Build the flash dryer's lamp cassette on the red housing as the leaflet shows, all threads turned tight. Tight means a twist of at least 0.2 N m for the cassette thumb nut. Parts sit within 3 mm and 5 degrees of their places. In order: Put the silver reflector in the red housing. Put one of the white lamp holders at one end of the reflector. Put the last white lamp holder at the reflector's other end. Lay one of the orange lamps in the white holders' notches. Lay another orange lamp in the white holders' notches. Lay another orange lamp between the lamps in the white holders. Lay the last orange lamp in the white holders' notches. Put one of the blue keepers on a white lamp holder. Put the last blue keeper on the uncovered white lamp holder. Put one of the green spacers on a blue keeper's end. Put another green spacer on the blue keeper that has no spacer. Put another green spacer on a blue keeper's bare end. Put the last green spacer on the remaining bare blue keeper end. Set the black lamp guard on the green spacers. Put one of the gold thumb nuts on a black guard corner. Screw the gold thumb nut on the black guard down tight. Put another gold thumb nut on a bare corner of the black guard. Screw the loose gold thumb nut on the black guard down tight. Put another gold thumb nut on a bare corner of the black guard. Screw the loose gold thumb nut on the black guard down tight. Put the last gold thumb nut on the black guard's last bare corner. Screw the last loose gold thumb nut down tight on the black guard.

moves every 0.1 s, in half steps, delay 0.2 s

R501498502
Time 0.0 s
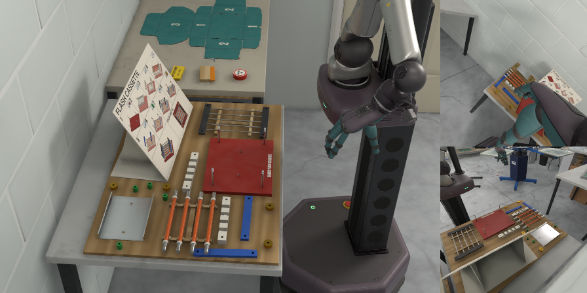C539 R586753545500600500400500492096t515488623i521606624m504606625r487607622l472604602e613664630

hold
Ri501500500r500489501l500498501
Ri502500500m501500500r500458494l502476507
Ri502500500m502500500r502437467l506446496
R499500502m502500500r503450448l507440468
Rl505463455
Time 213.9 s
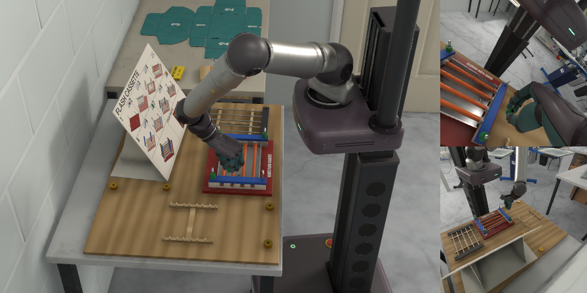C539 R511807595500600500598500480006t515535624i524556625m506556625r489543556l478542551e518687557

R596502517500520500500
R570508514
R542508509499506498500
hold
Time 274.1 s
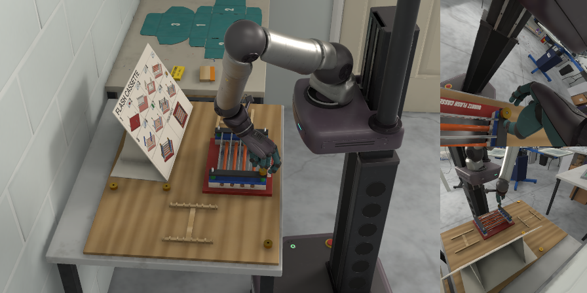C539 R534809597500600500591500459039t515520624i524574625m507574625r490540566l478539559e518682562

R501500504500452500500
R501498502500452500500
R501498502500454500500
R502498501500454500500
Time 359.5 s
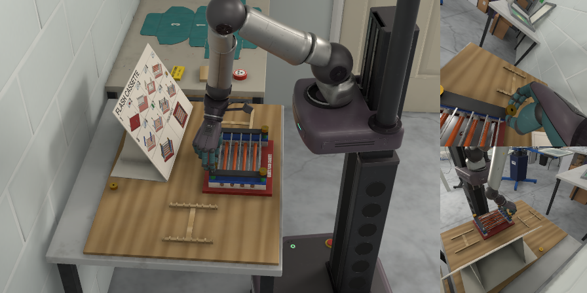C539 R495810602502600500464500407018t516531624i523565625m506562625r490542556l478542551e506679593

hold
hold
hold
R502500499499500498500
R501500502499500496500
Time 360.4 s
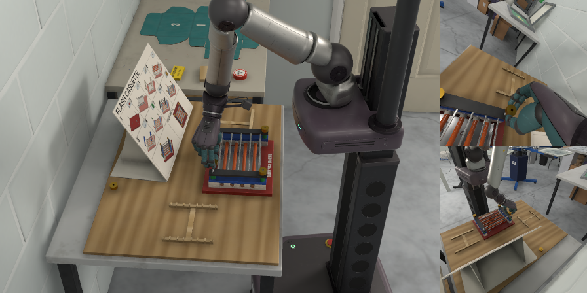C539 R495808602505600499464501407018t516531624i523565625m506562625r490542556l478542551e508677592

R499504502
R501506502499500496500
R502510501t500511497i499493498m500495498r500501500
R501512502
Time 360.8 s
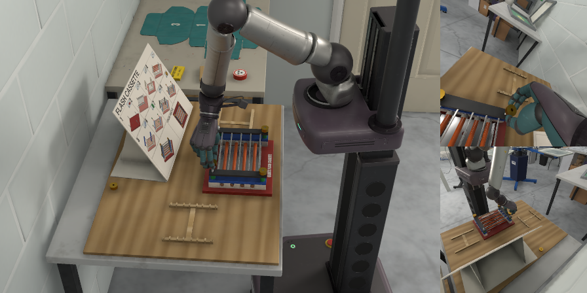C539 R495808602510600499465503407018t515531624i523565625m506562625r490542556l478542551e507678592

R500514500
R500514500
R502514501
R502514501
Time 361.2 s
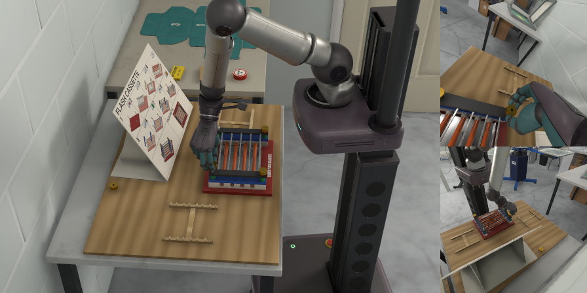C539 R495810602510599499465503407018t515531624i523565625m506562625r490543556l478542551e506680592

R502510501
R502506501
hold
hold
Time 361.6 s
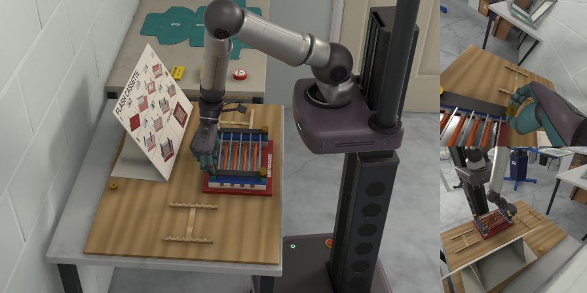C539 R495813602510599499465502407018t515531624i523565625m506562625r490543556l478542551e505682593

R502500501
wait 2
Rt501505499i500497499m500497499
Rt501500500i500499500m500499500
Rt500498500i500502500m500502500
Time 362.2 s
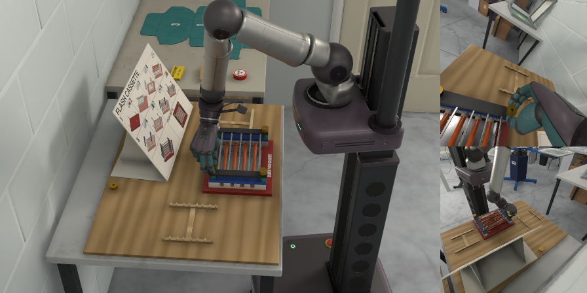C539 R495813602510599499465502407018t514531624i523565625m506562625r490543556l478542551e504683593

Rt500496500i500504500m500504500
Rt500493500i500508500m500509500r500499502l500499501
Ri500506500m500509500r500500504l501498505
Ri500502500m500505500r500499504l500499504
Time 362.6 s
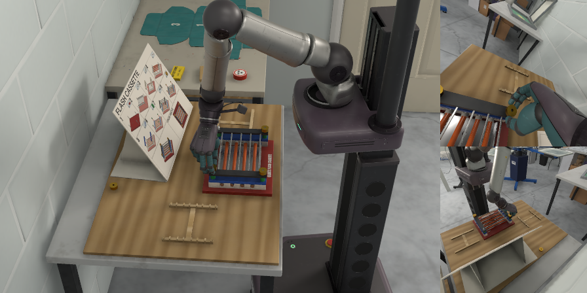C539 R495813602510599499465503407025t514528624i524568625m506566625r490543556l478542551e504683593

Rm500501500r500498506l501498504
R506498492500500506500t501499500r500498505l500499504
R518498474503500518500r500499504l501500504
R520496461504500522500
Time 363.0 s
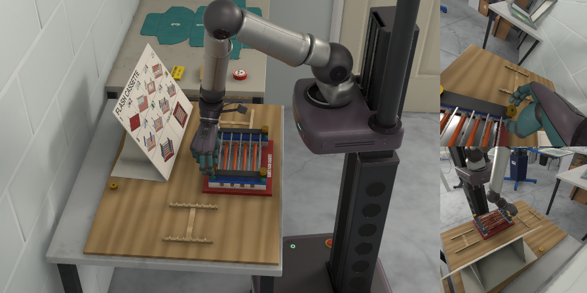C539 R495813602510599499465502407035t514523624i524572625m506572625r490541562l479539556e504683593

R515498456r500500502
R498498461l500500501
R483500469
R473498478t498503500
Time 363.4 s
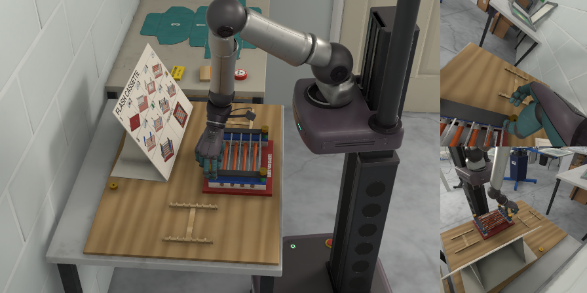C539 R497813596500600501464501407038t516519625i524571625m506572625r490540566l479539559e506680591

R470498490t497503500
R469498500t494504499
R468500511t490505499
R475500523t488501499
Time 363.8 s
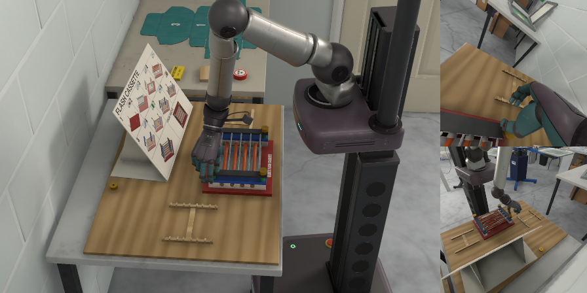C539 R493813592500600501464501407037t523520625i524571625m506572625r490540566l479539560e507680588

R486502533t489497500
R499502535t492493501
R511500532t496491501
R520500526t499490502
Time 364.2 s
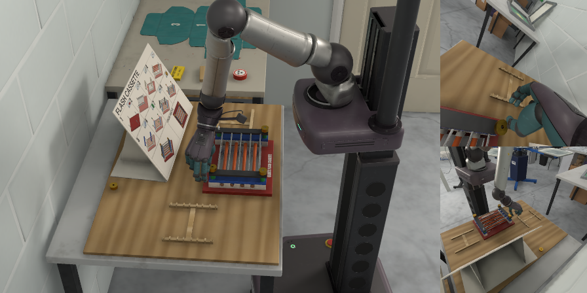C539 R489813595500600500464500407028t512529623i524571625m506572625r490540566l479539560e507680589

R528500517t502491502
R531500506t505494501
R529500494t506497501
R522500483t507501500
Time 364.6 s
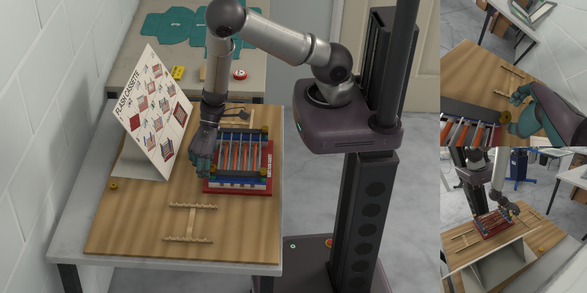C539 R492813598500600501464501407039t507519624i524571625m506572625r490540566l479539560e506681592

R514500475t506504500
R503500472t506507499
R493498473t503509499
R483498478t501511499
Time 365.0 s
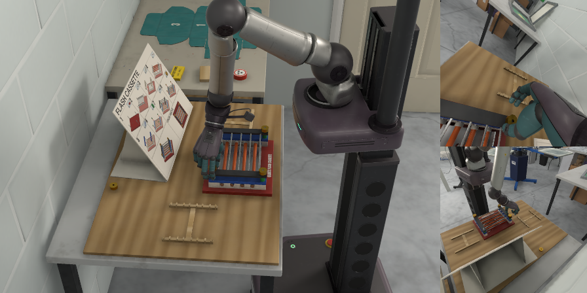C539 R495813596500600501464501407044t515513625i524571625m506572625r490540566l479539560e506680591

R475498484t498512499
R470498496t495512499e500504492
R469498509t492509499e497506497
R475500522t490504499
